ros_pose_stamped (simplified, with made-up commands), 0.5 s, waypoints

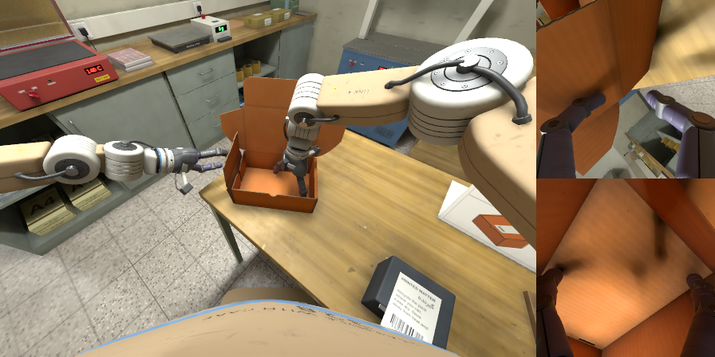R 442 -63 873, -4 7 -100, -87 -50 0, 126, tips 0 -79 143, 0 78 144. L 480 137 957, 50 -70 -52, 11 64 -76, 45, tips 0 32 146, 0 -30 147. Base. Head 0 52. Camera 96 3 1359, 62 0 -79, 0 -100 0
right_pose: {position: {x: 0.4424, y: -0.0631, z: 0.8731}, orientation: {x: -0.865, y: 0.499, z: 0.036, w: 0.020}}
right_gripper: {position: 0.1261}
right_thumb: {thumb_x: 0.0000, thumb_y: -0.0789, thumb_z: 0.1432}
right_index: {index_x: 0.0000, index_y: 0.0778, index_z: 0.1442}
left_pose: {position: {x: 0.4796, y: 0.1370, z: 0.9566}, orientation: {x: -0.060, y: 0.868, z: -0.419, w: 0.257}}
left_gripper: {position: 0.0453}
left_thumb: {thumb_x: 0.0000, thumb_y: 0.0315, thumb_z: 0.1462}
left_index: {index_x: 0.0000, index_y: -0.0304, index_z: 0.1465}
base: {forward: 0.0000, left: 0.0000, turn_left: 0.000}
head: {pan: 0.001, tilt: 0.901}

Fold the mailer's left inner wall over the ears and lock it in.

right_pose: {position: {x: 0.4412, y: -0.0640, z: 0.8664}, orientation: {x: -0.866, y: 0.499, z: 0.036, w: 0.020}}
right_thumb: {thumb_x: 0.0000, thumb_y: -0.0796, thumb_z: 0.1427}
right_index: {index_x: 0.0000, index_y: 0.0789, index_z: 0.1431}
left_pose: {position: {x: 0.4772, y: 0.1254, z: 0.9569}, orientation: {x: -0.075, y: 0.870, z: -0.413, w: 0.259}}
left_gripper: {position: 0.0467}
left_thumb: {thumb_x: 0.0000, thumb_y: 0.0314, thumb_z: 0.1462}
left_index: {index_x: 0.0000, index_y: -0.0323, index_z: 0.1465}
base: {forward: 0.0001, left: -0.0001, turn_left: 0.000}
